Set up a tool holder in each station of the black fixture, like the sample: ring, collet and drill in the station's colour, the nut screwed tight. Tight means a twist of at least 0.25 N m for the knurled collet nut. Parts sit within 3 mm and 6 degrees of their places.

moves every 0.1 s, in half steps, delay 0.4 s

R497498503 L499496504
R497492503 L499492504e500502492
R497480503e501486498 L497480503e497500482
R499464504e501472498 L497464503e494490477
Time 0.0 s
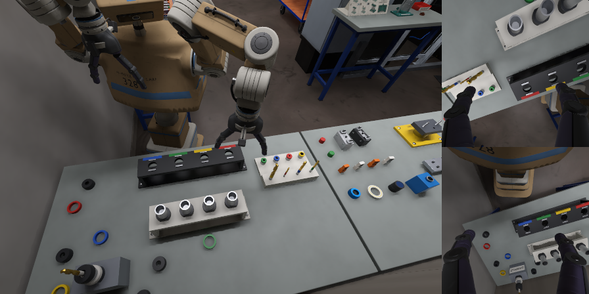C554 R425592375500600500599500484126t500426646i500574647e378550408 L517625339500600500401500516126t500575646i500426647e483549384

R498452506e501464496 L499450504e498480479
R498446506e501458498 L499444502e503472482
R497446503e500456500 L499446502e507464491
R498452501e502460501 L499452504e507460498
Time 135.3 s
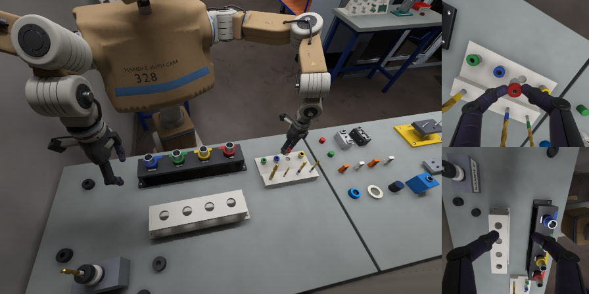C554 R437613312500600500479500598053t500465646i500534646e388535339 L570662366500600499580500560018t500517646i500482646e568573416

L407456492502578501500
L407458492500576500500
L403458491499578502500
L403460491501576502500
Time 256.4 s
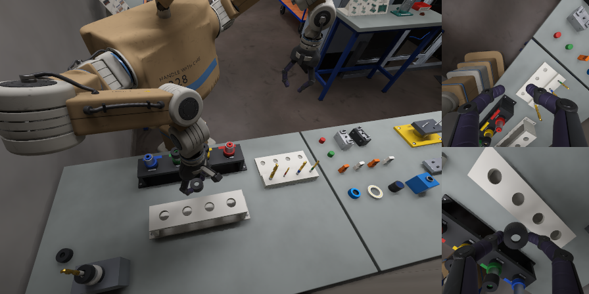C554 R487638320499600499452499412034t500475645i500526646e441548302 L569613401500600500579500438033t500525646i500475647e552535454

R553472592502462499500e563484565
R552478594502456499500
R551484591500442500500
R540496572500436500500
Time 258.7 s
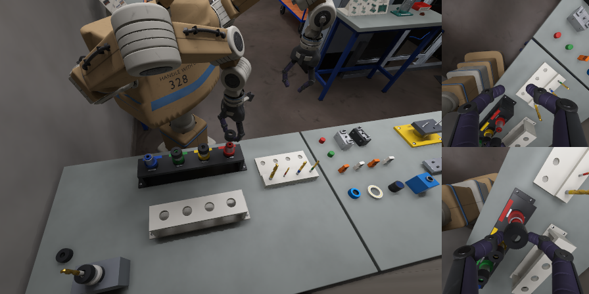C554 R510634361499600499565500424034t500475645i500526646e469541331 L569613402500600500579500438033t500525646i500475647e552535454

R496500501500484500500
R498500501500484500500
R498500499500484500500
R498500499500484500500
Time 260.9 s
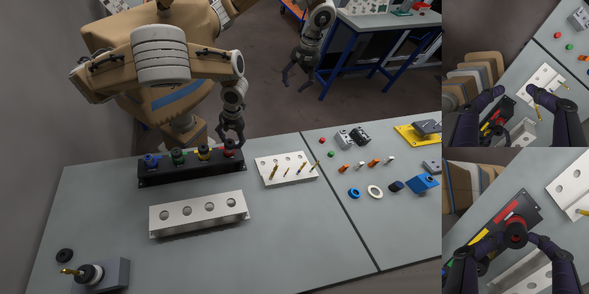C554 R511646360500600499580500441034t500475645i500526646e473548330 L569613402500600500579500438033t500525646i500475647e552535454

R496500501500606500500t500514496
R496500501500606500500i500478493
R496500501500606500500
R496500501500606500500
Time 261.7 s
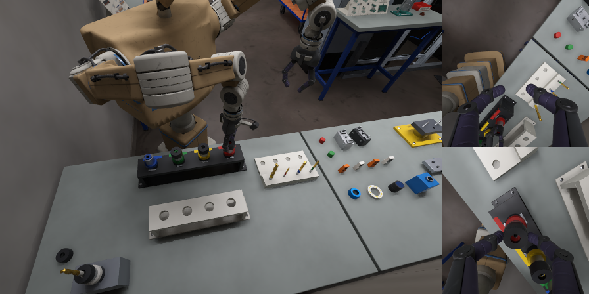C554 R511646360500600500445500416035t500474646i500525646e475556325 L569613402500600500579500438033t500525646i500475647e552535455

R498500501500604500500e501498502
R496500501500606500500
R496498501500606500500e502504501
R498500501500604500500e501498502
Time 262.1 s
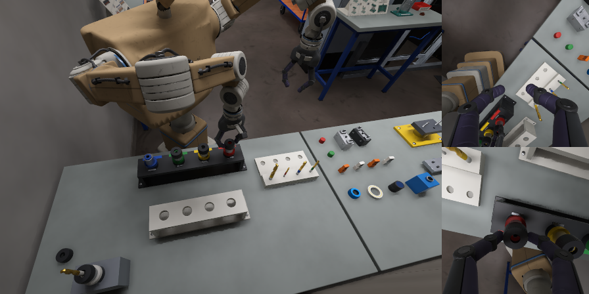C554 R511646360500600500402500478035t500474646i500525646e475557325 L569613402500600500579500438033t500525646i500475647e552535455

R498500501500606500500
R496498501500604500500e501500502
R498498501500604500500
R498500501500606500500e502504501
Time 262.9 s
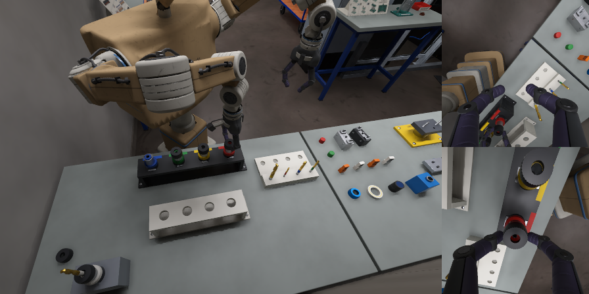C554 R511646360500600500468500595035t500474646i500525646e475556325 L569613402500600500579500438033t500525646i500475647e552535454

R498498501500604500500
R496498501500604500500e500500500
R498500501500604500500
R498498501500606500500e502508499
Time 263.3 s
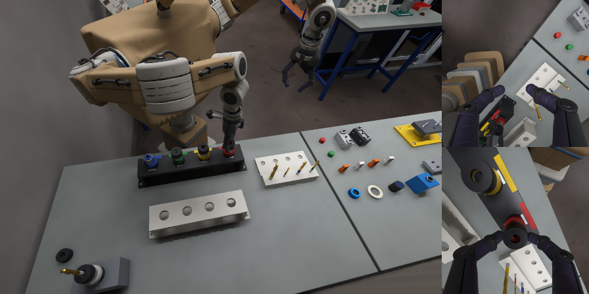C554 R511646360500600500552500585035t500474646i500525646e475556325 L569613401500600500579500438033t500525646i500475647e552535454

R496498501500598500500
R496498499500562500500
R498498501500524500500
hold
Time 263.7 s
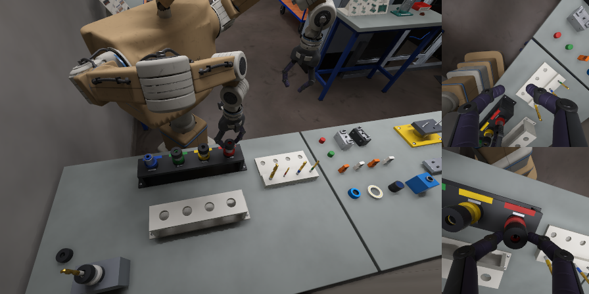C554 R511647360500600500597500525035t500474646i500525646e475557325 L569613402500600500579500438033t500525646i500475647e552535455

hold
R496500501t500511497i500484496
Rt500504499i500495499
Rt500499500i500501500
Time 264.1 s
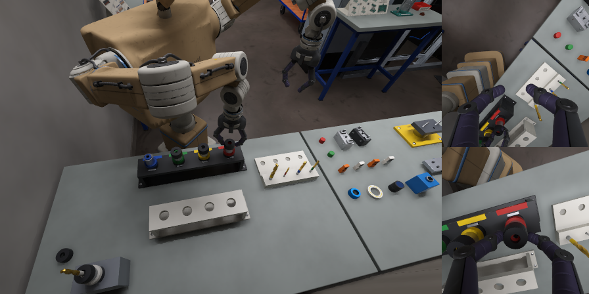C554 R511647360500600500599500488035t500474646i500525646e475558325 L569613402500600500579500438033t500525646i500475647e552535455

Rt500496500i500503500
Rt500495500i500504500
R498498499t500493500i500505500
Rt500496500
hold
R498498499500492500500i500501500
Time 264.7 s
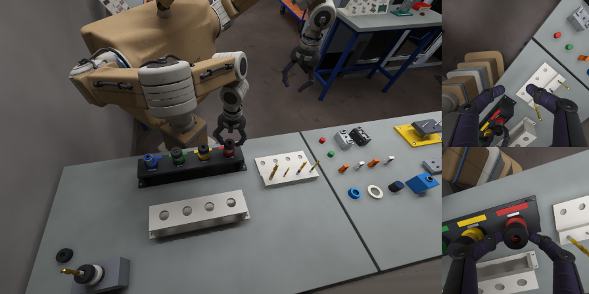C554 R510647360500600500599500488042t500471646i500529647e475559325 L569613402500600500579500438033t500525646i500475647e552535455

R498498501500456500500
R496498501501418498500
R496498501502400499500e496484505
R496496499500398500500
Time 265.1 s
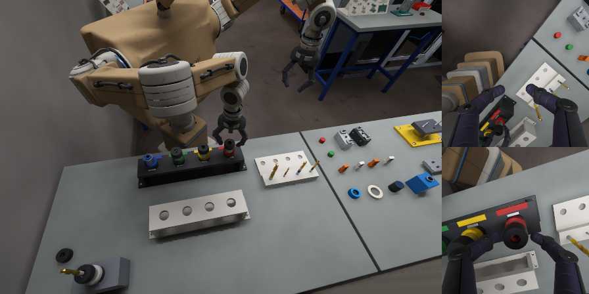C554 R511647360499600500599501490049t500467646i500533647e475558325 L569613402500600500579500438033t500525646i500475647e552535454

R498496499500396500500
R498498501500396500500e497482510
R498498501500396500500
R496498501500396500500
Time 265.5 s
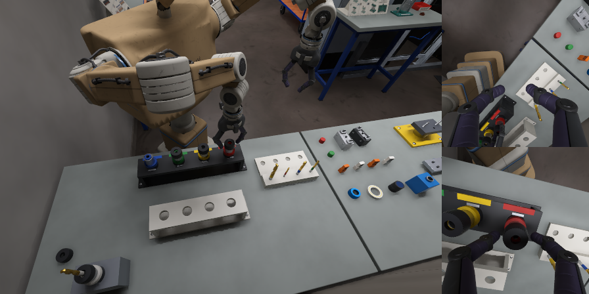C554 R510647360500600500584500554049t500467646i500533647e475555326 L569613402500600500579500438033t500525646i500475647e552535454

R498498499502394501500
R498496499500396500500e497482512
R498496501501398498500
R496498501501398498500
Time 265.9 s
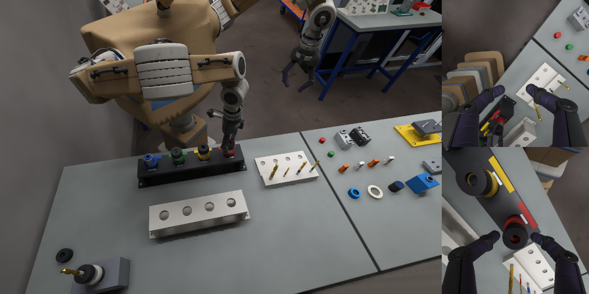C554 R511647360500600500523500597049t500467646i500533647e474552328 L569613402500600500579500438033t500525646i500475647e552535454

R496498499500396500500e496482515
R498498499500394500500
R498498501500394500500
R496496501500396500500
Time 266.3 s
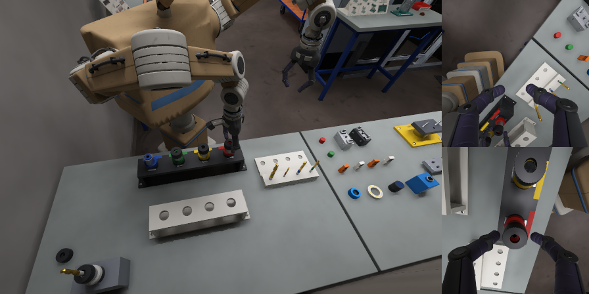C554 R511647360500600500449500586049t500467646i500533647e473548330 L569613402500600500579500438033t500525646i500475647e552535454

R496498499500398500500e498484516
R498498499502396499500
R498498501502396499500
R496496499500396500500
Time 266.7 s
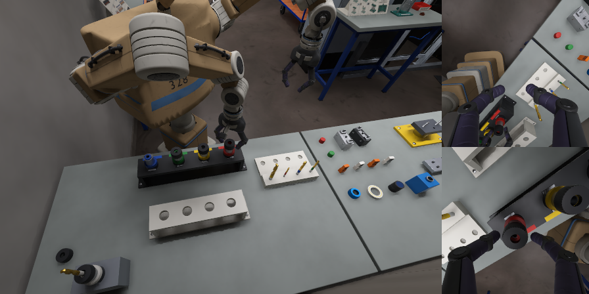C554 R511647360500600500404500526049t500467646i500533647e473544334 L569613402500600500579500438033t500525646i500475647e552535454

R496496499500394500500
R498498499501396498500e500496506
R498498501501396498500e503504497
R498498499500396500500
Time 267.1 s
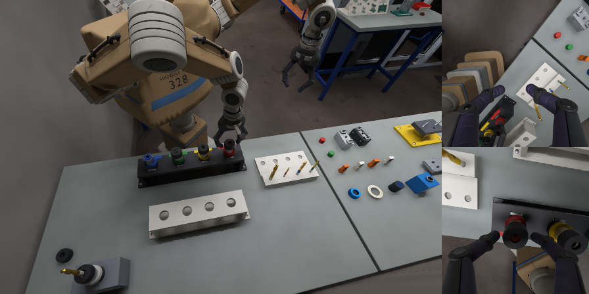C554 R510647360499600500413500451049t500467646i500533647e472541337 L569613402500600500579500438033t500525646i500475647e552535454

R498498499500396500500e502504499
R496498501500398500500
R496498501502396501500e500504494
R498496499502396501500e502506494
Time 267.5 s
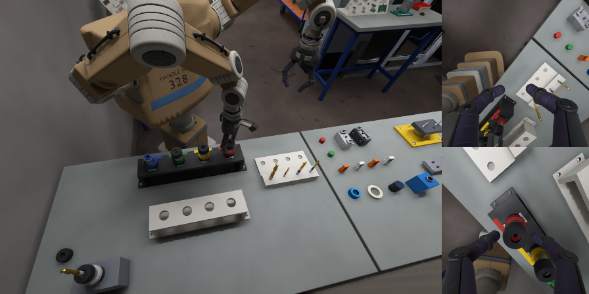C554 R511647360500600500471500404049t500467646i500533647e472540338 L569613402500600500579500438033t500525646i500475647e552535454

R498498499501396498500
R498498501501402498500
R496498501500440500500
R496496499500476500500
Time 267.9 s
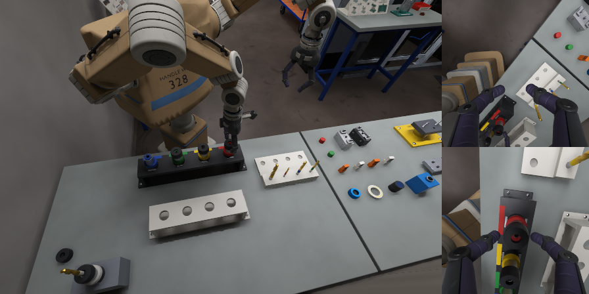C554 R511647360499600500545501411049t500467646i500533647e472541338 L569613402500600500579500438033t500525646i500475647e552535454

R496498499
Rt500505500i500495500
hold
Rt500505500i500495500
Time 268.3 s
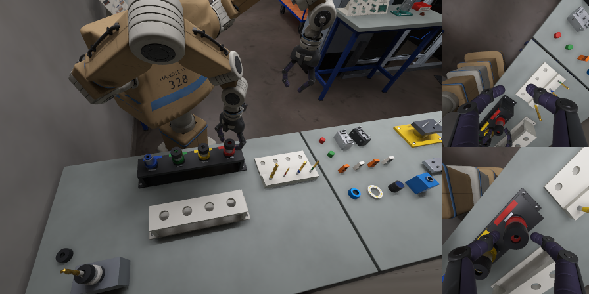C554 R511647360500600500581500441049t500467646i500533647e472539340 L569613402500600500579500438033t500525646i500475647e552535454

Rt500505500i500495500
Rt500505500i500495500
Rt500502500i500499500
Rt500504499i500493498
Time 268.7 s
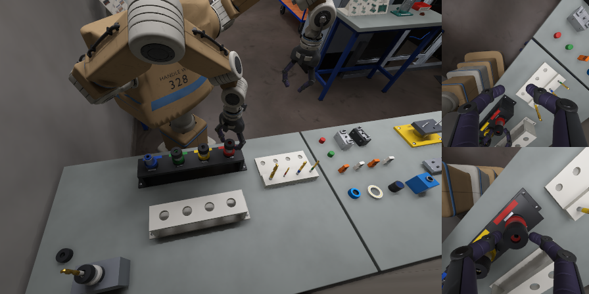C554 R511647360500600500581500441039t500472646i500528647e472539340 L569613402500600500579500438033t500525646i500475647e552535454

Rt500509497i500485496
R498498499500506500500t500513495i500479493
R498498501500544500500
R498498501500582500500t500514496i500480494
R498496499500600500500
R498496499500606500500
R498498499498606499500
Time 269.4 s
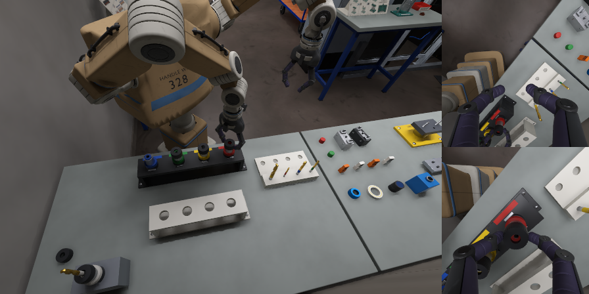C554 R511647360500600500577500437035t500474646i500526646e472540339 L569613402500600500579500438033t500525646i500475647e552535454

R496498499498608499500
R496496499500608500500e504514487
R496498499500604500500
R496498499500606500500
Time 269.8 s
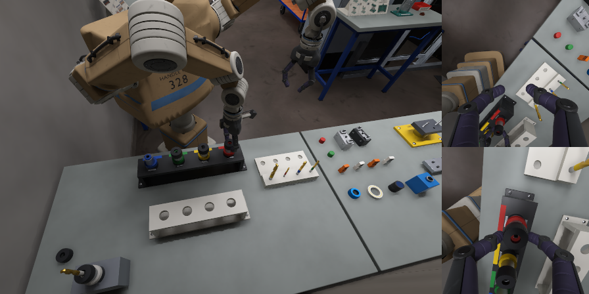C554 R511647360500600500515500401035t500474646i500526646e473543335 L569613402500600500579500438033t500525646i500475647e552535454

R496496499500606500500
R496498499500606500500
R496498501498606501500
R496498501499606502500
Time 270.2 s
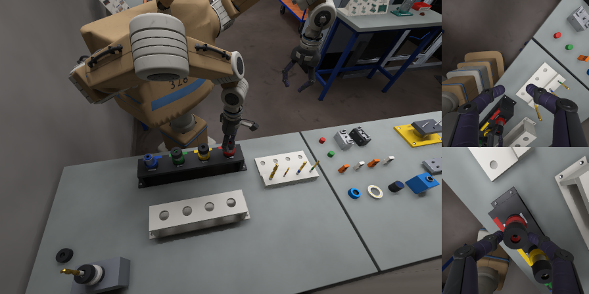C554 R511647360500600500441500420035t500474646i500526646e473547331 L569613402500600500579500438033t500525646i500475647e552535454

R496498499500606500500e504516493
R496496499500606500500
R496496501500606500500
R496498501499608502500
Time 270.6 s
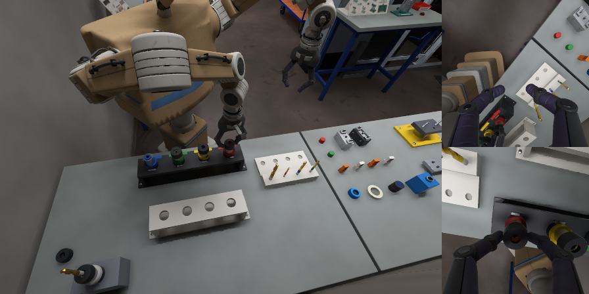C554 R511647360500600500401500485035t500474646i500526646e474551328 L569613402500600500579500438033t500525646i500475647e552535455

R496498499499606502500
R496498501500606500500
R496498501500604500500e503512497
R496496501500606500500e501496504
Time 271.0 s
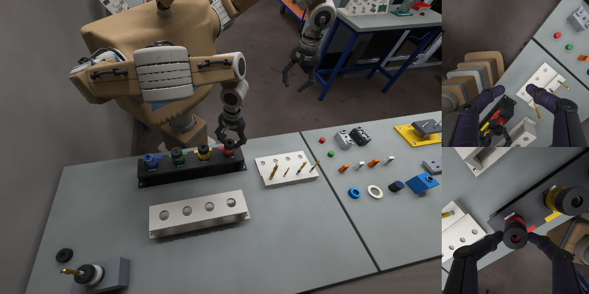C554 R511647360500600500419500559035t500474646i500526646e475555326 L569613402500600500579500438033t500525646i500475647e552535455

R498496501500606500500
R496498501500606500500e501500502
R496498501500606500500e499494504
R498496501500608500500
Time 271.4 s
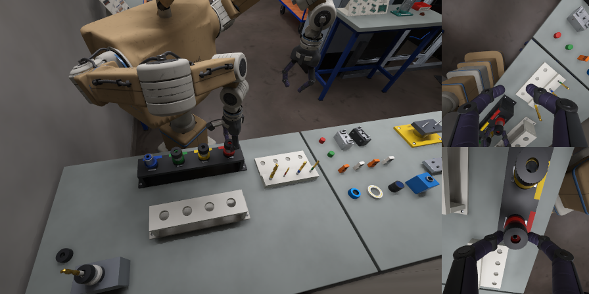C554 R511647360500600500484500599035t500474646i500526647e475557325 L569613402500600500579500438033t500525646i500475647e552535455

R498498501500606500500e500500500
R498498499500604500500
R498496501500606500500
R498498501500606500500e502516492
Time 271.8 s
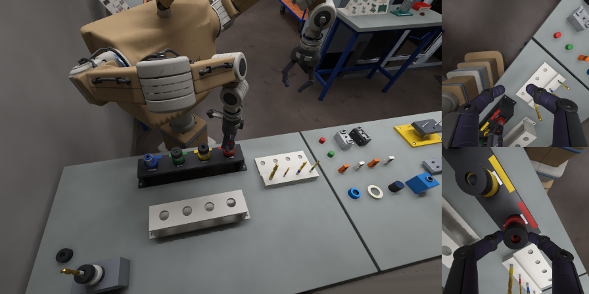C554 R511647360500600500559500581035t500474646i500526647e475557325 L569613402500600500579500438033t500525646i500475647e552535455

R498498499500600500500e500498500
R498496501500562500500
R498498501500522500500
hold
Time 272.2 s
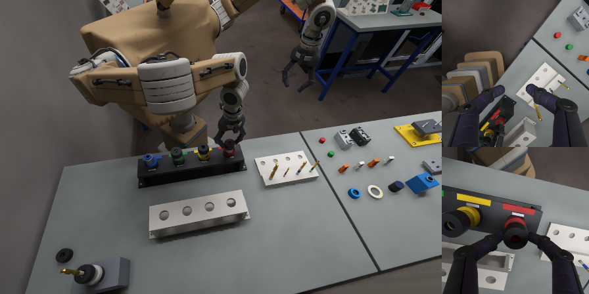C554 R511647360500600500599500516035t500474646i500526647e475558325 L569613402500600500579500438033t500525646i500475647e552535454

hold
Rt500511497i500485496
Rt500504499i500495499
Rt500499500i500501500
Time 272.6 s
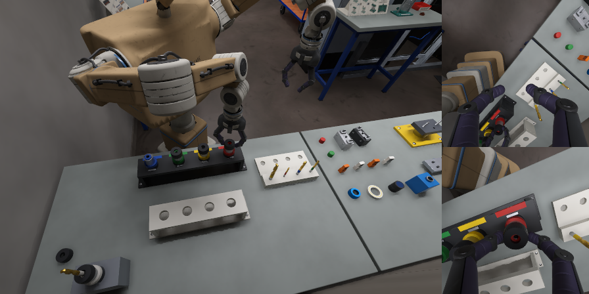C554 R511647360499600500598501479035t500474646i500526647e475558325 L569613402500600500579500438033t500525646i500475647e552535454

Rt500497500i500503500
Rt500495500i500505500
Rt500494500i500506500
R496498499i500504500
Rt500498500
R496496499500494500500
R498496501500456500500e496486505
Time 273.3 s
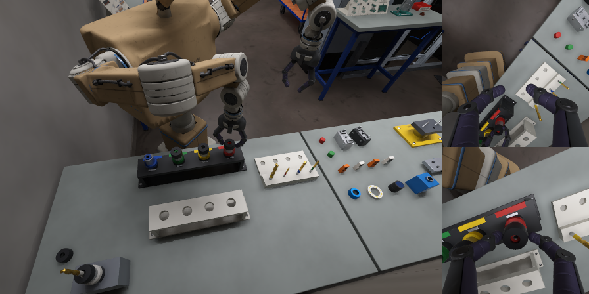C554 R511647360499600500598501479043t500470646i500530647e475558325 L569613402500600500579500438033t500525646i500475647e552535454

R498498501501418498500
R498498501501398498500
R496496499500396500500
R496498499500394500500e497480512
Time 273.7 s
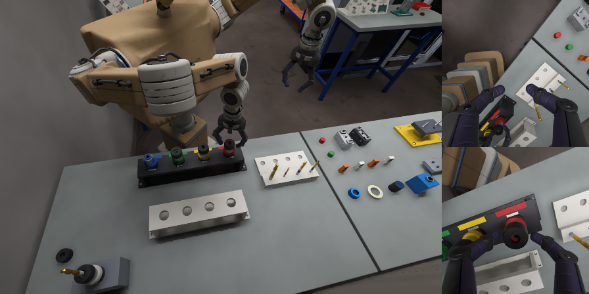C554 R511647360499600500600501492049t500467646i500532647e475556326 L569613401500600500579500438033t500525646i500475647e552535454

R498498501500394500500
R498498501500394500500
R498496499500396500500
R496496499502394501500e497482512
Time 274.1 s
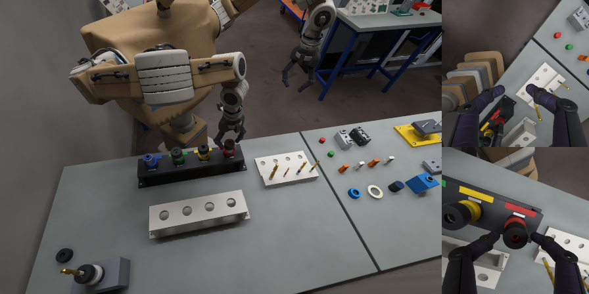C554 R511647360500600500578500563049t500467646i500532647e474553327 L569613402500600500579500438033t500525646i500475647e552535454

R496498501502394501500
R498498501501396498500
R498498499501396498500
R496498499500396500500e498482516
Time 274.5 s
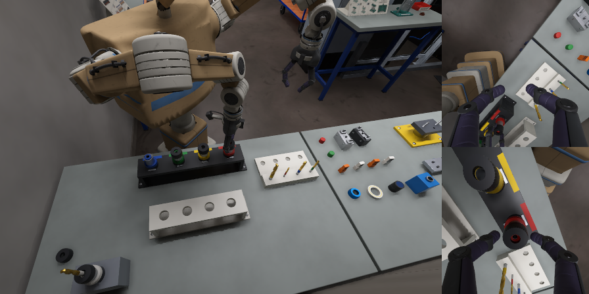C554 R511647360499600500510500600049t500467646i500532647e474549330 L569613402500600500579500438033t500525646i500475647e552535454

R496498499500394500500
R498496501501394498500
R498496501501394498500
R496498499500394500500e498486520
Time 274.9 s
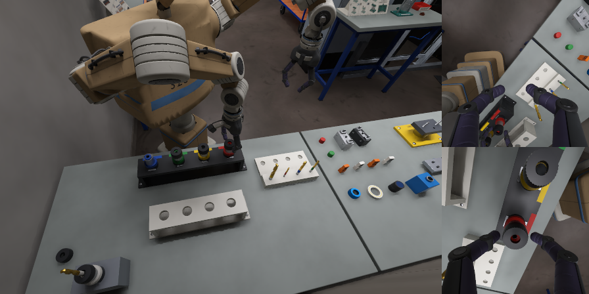C554 R511647360499600500437500578049t500467646i500532647e473545333 L569613402500600500579500438033t500525646i500475647e552535454

R498498499500394500500
R498498501500394500500e500496508
R498496501501394498500
R496498499502394499500e501504496
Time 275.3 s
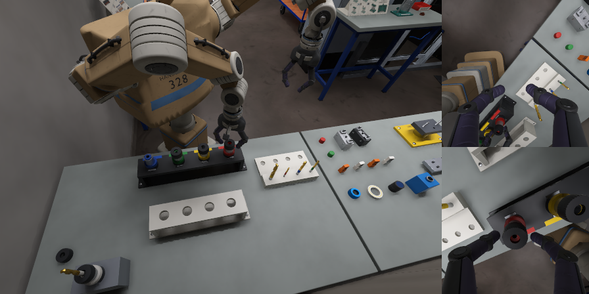C554 R511647360500600500402500521049t500467646i500532647e473543335 L569613402500600500579500438033t500525646i500475647e552535454

R496498499500394500500
R498498499500394500500e504506495
R498496501500394500500
R498498499500394500500e502506494
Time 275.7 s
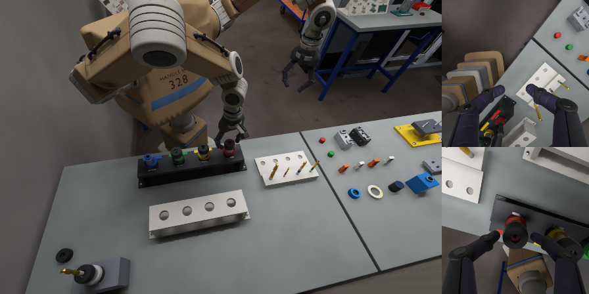C554 R511647360500600500422500438049t500467646i500532647e472541338 L569613402500600500579500438033t500525646i500475647e552535454

R496498499501394498500
R496498501502394499500e499502496
R498496501500394500500e502502501
R498498499500396500500
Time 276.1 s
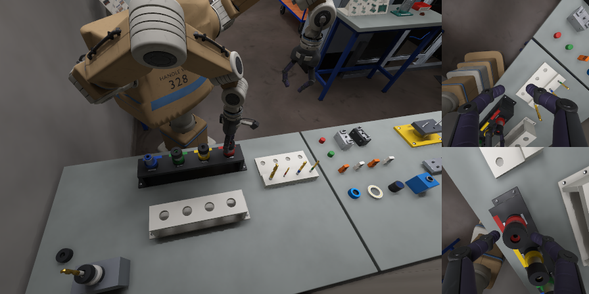C554 R511647360499600500488499401049t500467646i500532647e472541338 L569613402500600500579500438033t500525646i500475647e552535454

R498498499500402500500
R496498499500436500500
hold
hold
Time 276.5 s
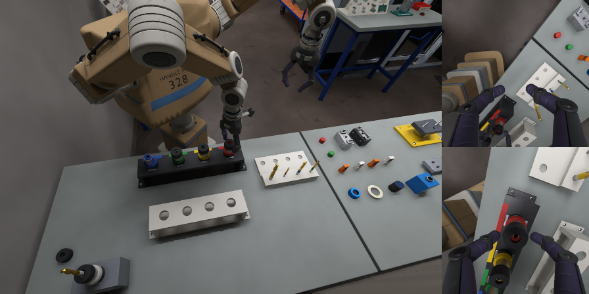C554 R511647360500600500561500421049t500467646i500532647e472540338 L569613402500600500579500438033t500525646i500475647e552535454

Rt500505500i500495500
R498498501
Rt500505500i500495500
Rt500505500i500495500
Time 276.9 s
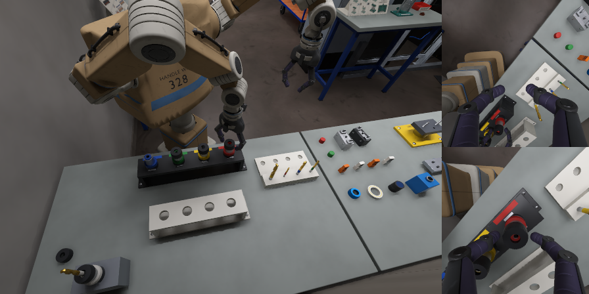C554 R511647360500600500581500441049t500467646i500532647e472539340 L569613402500600500579500438033t500525646i500475647e552535454

Rt500505500i500495500
Rt500501500i500498500
Rt500506498i500491497
Rt500511497i500483495
R496498499500506500500t500514495i500479493
R496498499500542500500
R496498499500582500500t500514495i500479493
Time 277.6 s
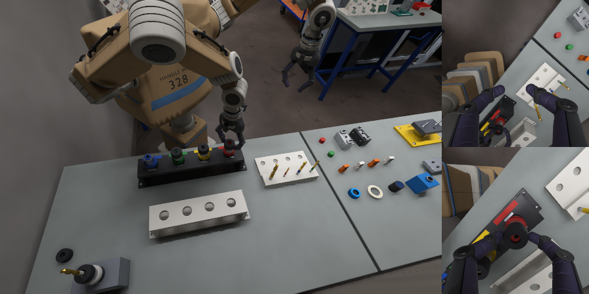C554 R511647360500600500581500441038t500473647i500528647e472539340 L569613402500600500579500438033t500525646i500475647e552535454

R498496499500602500500t500514496
R498496499500606500500
R496496499498606499500e504514487
R496498499498606499500
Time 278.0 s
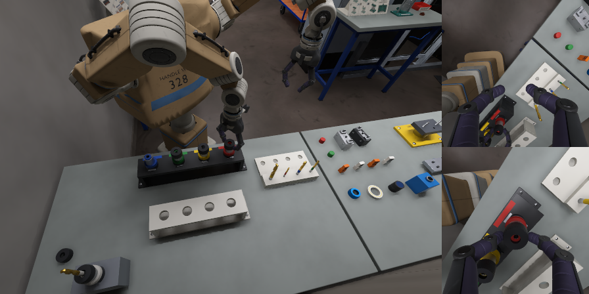C554 R511647360500600500567500425035t500474646i500526646e472540339 L569613402500600500579500438033t500525646i500475647e552535454

R498498501500606500500
R496496499500604500500
R496496499500606500500
R496498501500606500500e505514491
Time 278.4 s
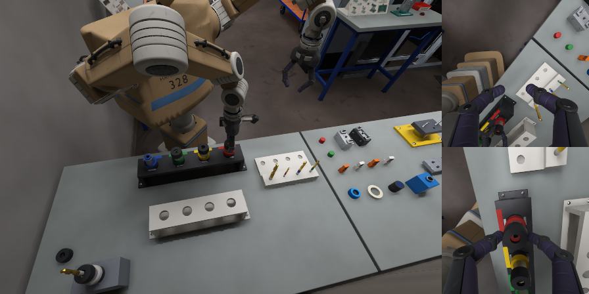C554 R511647360500600500485500401035t500474646i500526646e473544334 L569613402500600500579500438033t500525646i500475647e552535454

R496498501498604499500
R496496501498606499500
R498496499500606500500
R496498499500608500500
